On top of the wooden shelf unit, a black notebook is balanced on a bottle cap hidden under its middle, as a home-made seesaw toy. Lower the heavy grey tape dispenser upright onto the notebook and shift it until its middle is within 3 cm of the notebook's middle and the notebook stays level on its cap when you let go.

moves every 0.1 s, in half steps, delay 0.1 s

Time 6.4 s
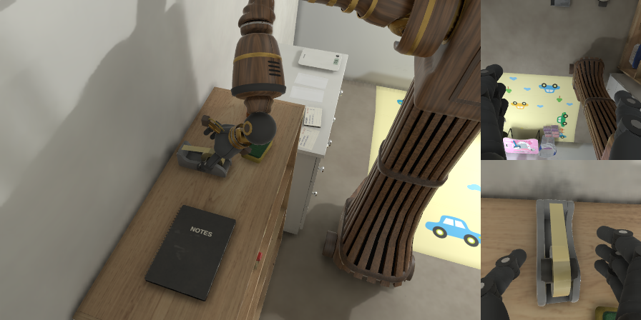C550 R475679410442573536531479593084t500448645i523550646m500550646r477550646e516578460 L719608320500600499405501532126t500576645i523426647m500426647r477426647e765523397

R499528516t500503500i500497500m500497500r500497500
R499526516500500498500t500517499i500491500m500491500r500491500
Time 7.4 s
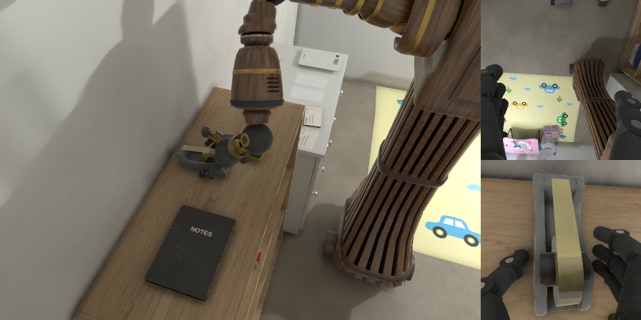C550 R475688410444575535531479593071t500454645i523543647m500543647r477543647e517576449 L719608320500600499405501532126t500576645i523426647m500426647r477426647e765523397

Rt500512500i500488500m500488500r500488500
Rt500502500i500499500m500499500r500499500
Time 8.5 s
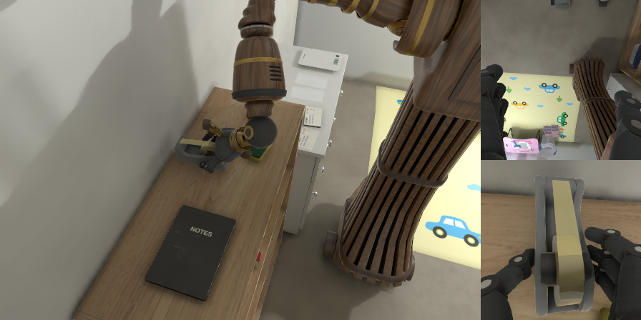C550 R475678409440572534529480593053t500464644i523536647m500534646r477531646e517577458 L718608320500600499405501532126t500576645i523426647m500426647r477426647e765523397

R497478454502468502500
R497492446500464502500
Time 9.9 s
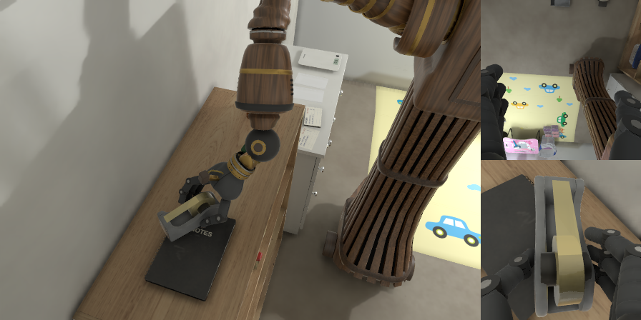C550 R472675359436571472443480579053t500464644i523536647m500534646r477531646e523565433 L719608320500600499405501532126t500576645i523426647m500426647r477426647e765523397

R497494456498470500500
R496492472498478500500
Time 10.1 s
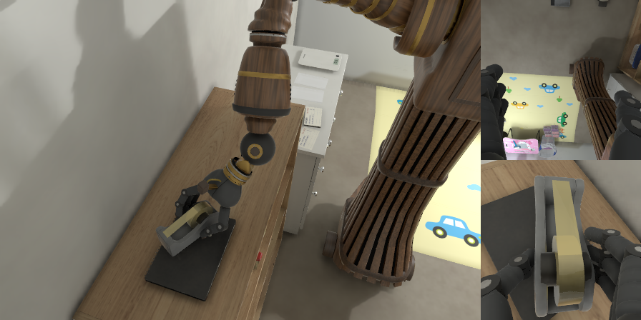C550 R472675351440571463433480571053t500464644i523536647m500534646r477531646e524565430 L719608320500600499405501532126t500576645i523426647m500426647r477426647e765523397

R497492490498488502500
R498490504
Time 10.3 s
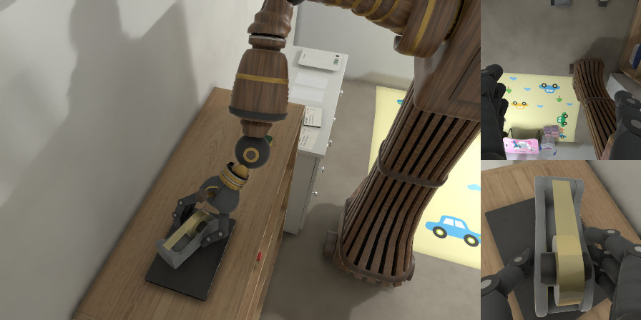C550 R471676346444571457426480564053t500464644i523536647m500534646r477531646e525565427 L719608320500600499405501532126t500576645i523426647m500426647r477426647e765523397

R499490510
hold
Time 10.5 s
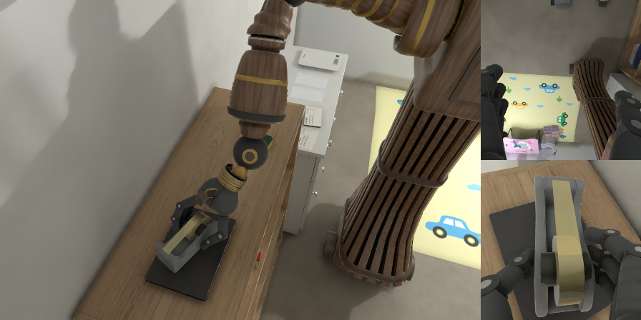C550 R471676345444571456425480563053t500464644i523536647m500534646r477531646e525566427 L719608320500600499405501532126t500576645i523426647m500426647r477426647e765523397

hold
hold
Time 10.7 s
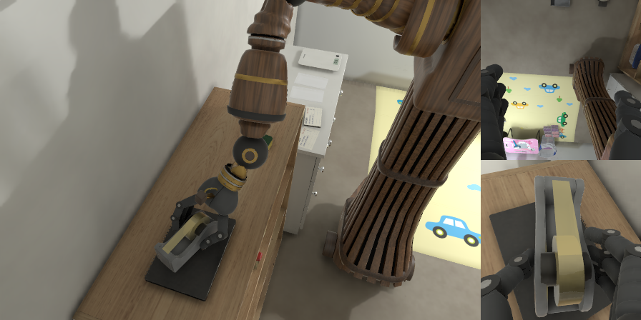C550 R471675345444570456425480563053t500464644i523536647m500534646r477531646e525565427 L719608320500600499405501532126t500576645i523426647m500426647r477426647e765523397

hold
R501490512
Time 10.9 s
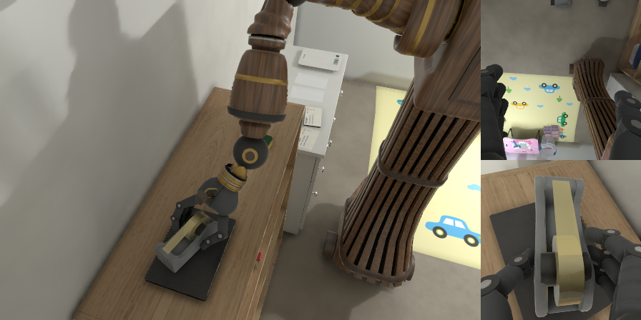C550 R471676345444570456425480563053t500464644i523536647m500534646r477531646e525566427 L719608320500600499405501532126t500576645i523426647m500426647r477426647e765523397

hold
hold
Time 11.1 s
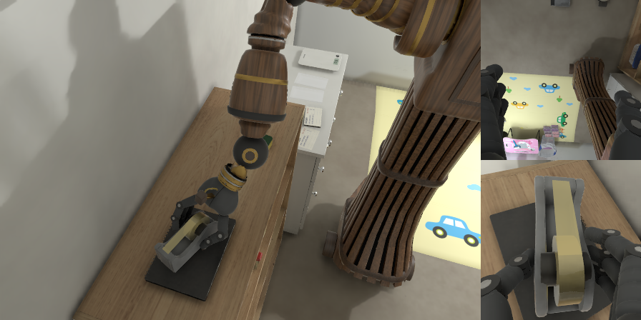C550 R471675345444570456425480563053t500464644i523536647m500534646r477531646e525565427 L719608320500600499405501532126t500576645i523426647m500426647r477426647e765523397

hold
hold
R499508510504500498500
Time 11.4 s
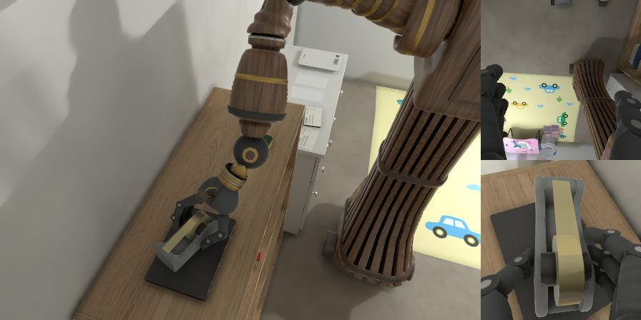C550 R471675345444570456425480563053t500464644i523536647m500534646r477531646e525565427 L719608320500600499405501532126t500576645i523426647m500426647r477426647e765523397

R499524512506500496500
R501524510504500498500
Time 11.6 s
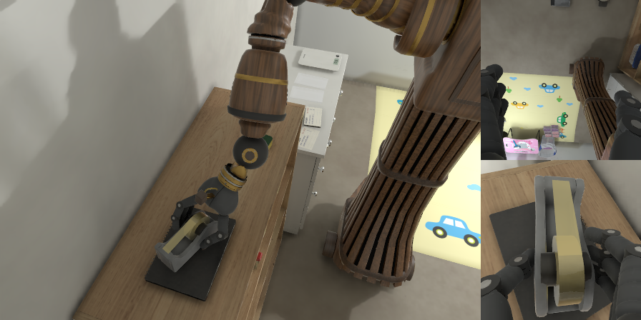C550 R471677345445571457425480563053t500464644i523536647m500534646r477531646e525566426 L719608320500600499405501532126t500576645i523426647m500426647r477426647e765523397

R501516510502500500500
R501504510502500500500
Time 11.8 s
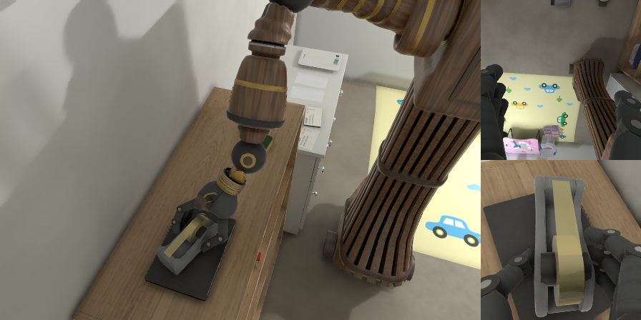C550 R471680346446573458425480563053t500464644i523536647m500534646r477531646e525567424 L719608320500600499405501532126t500576645i523426647m500426647r477426647e765523397

hold
hold
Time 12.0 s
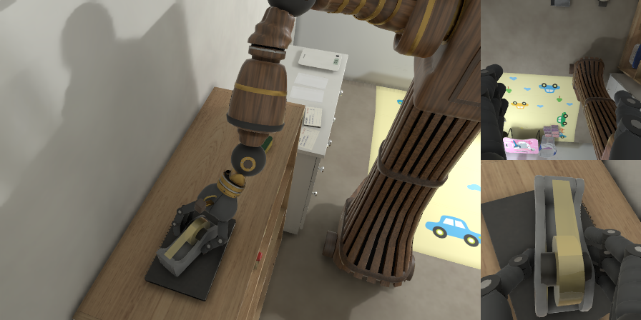C550 R471681345446573458424480562053t500464644i523536647m500534646r477531646e526568423 L719608320500600499405501532126t500576645i523426647m500426647r477426647e765523397

hold
hold
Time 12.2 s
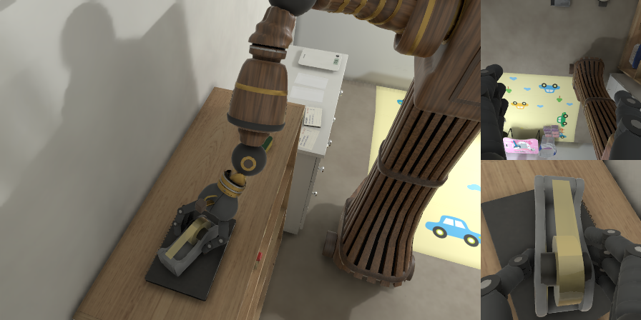C550 R472681346446573458424480562053t500464644i523536647m500534646r477531646e526568423 L719608320500600499405501532126t500576645i523426647m500426647r477426647e765523397

hold
R499496510t500519496i500488498m500489498r500491499
Rt500499500i500499500m500499500r500499500
Rt500498500i500501500m500501500r500501500
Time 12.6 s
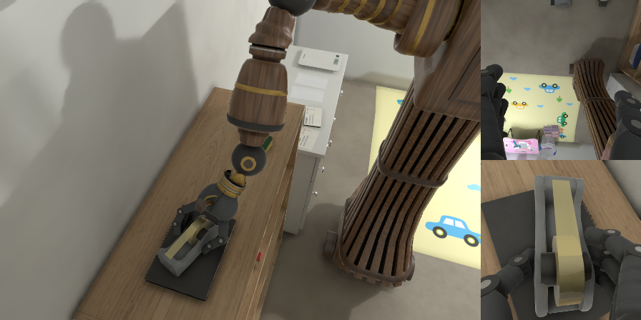C550 R471681345446573458424480562053t500463644i523536647m500535647r477532646e526568423 L719608320500600499405501532126t500576645i523426647m500426647r477426647e765523397

Rt500498500i500503500m500503500r500503500
R499498510t500498500i500504500m500504500r500504500
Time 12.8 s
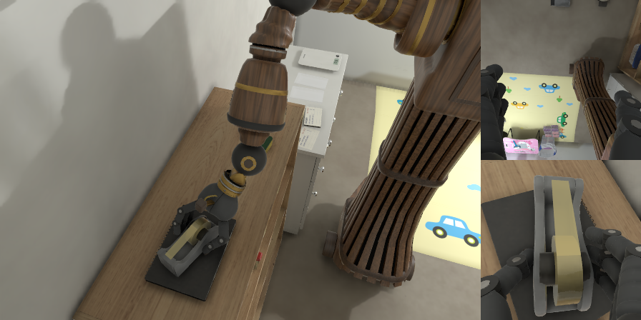C550 R472681345446573458424480562058t500461645i523538647m500536647r477533646e526568423 L719608320500600499405501532126t500576645i523426647m500426647r477426647e765523397

Rt500494500i500507500m500508500r500509500
Ri500505500m500506500
Rt500496500i500503500r500507500
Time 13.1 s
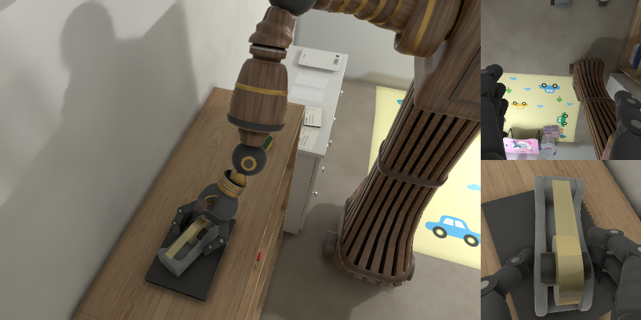C550 R472681345446573458424480562065t500458645i523542647m500540647r477538646e526568423 L719608320500600499405501532126t500576645i523426647m500426647r477426647e765523397

hold
hold
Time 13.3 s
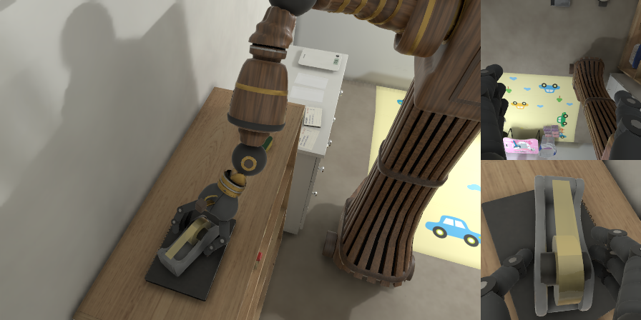C550 R472681345446573458424480562069t500456645i523543647m500542647r477541646e526568423 L719608320500600499405501532126t500576645i523426647m500426647r477426647e765523397

R497486510t500492500i500507500m500508500r500508500
R497468510t500484501i500516500m500516500r500516501
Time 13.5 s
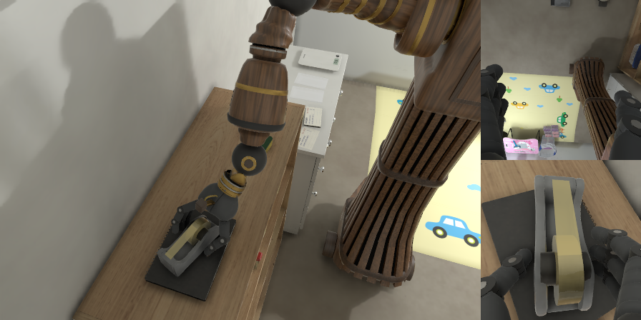C550 R472681346446573458424480562069t500456645i523543647m500543647r477543646e526567423 L719608320500600499405501532126t500576645i523426647m500426647r477426647e765523397

R499446512t500483501i500516500m500517500r500517501
R501430516t500488500r500511500
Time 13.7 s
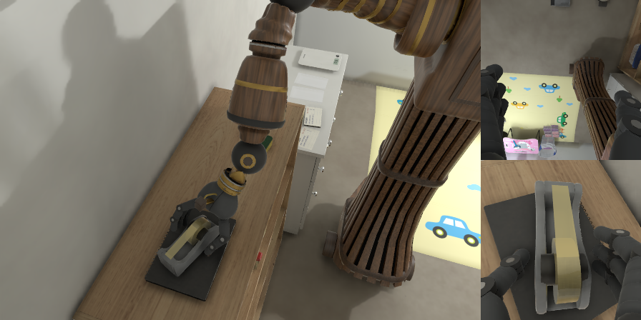C550 R472679345446573458424480562081t500450645i523549647m500549647r477549647e525566425 L719608320500600499405501532126t500576645i523426647m500426647r477426647e765523397

R503418522
R504408530
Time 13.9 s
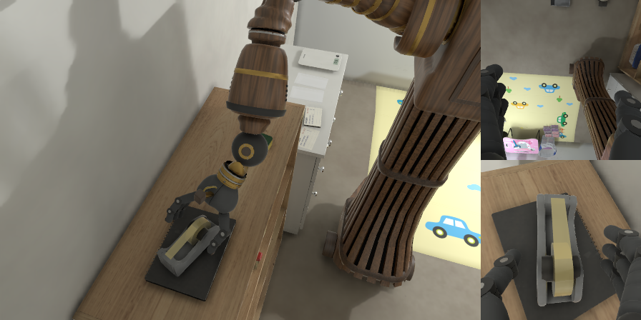C550 R472671346446573458424480562101t500441646i523559647m500559647r477559647e525563430 L719608320500600499405501532126t500576645i523426647m500426647r477426647e765523397

R506406534502502500500
R506408534
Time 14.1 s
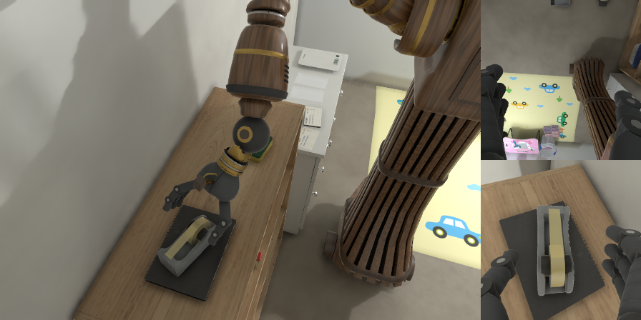C550 R473662347446573458424480562103t500439645i523560647m500560647r477560647e524560439 L719608320500600499405501532126t500576645i523426647m500426647r477426647e765523397

R504422530
R502442526
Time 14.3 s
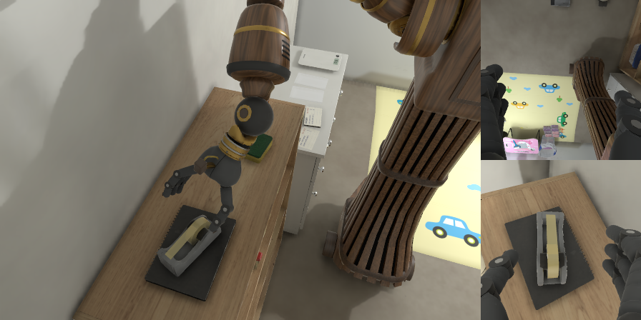C550 R474650350446573458424480562104t500439645i523560647m500561647r477560647e523559452 L719608321500600499405501532126t500576645i523426647m500426647r477426647e765523397

R501466520
R499484516
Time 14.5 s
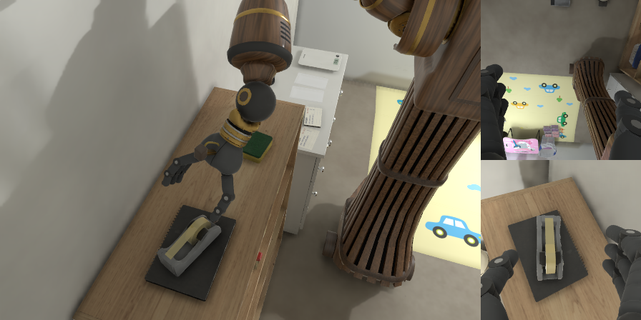C550 R475645351446573458424480562104t500439645i523560647m500561647r477560647e523559455 L719608321500600499405501532126t500576645i523426647m500426647r477426647e765523397

hold
hold
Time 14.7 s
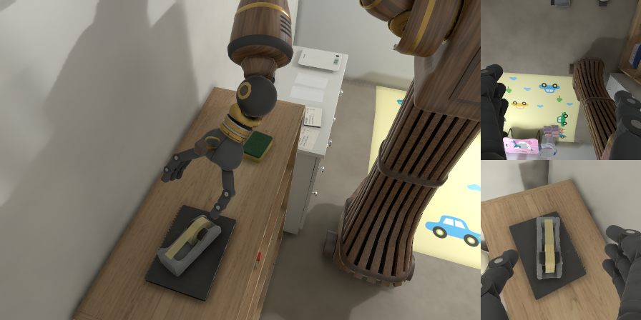C550 R475644351446573459425480562104t500438645i523560647m500561647r477560647e523559456 L719608320500600499405501532126t500576645i523426647m500426647r477426647e765523397

R497498516
hold
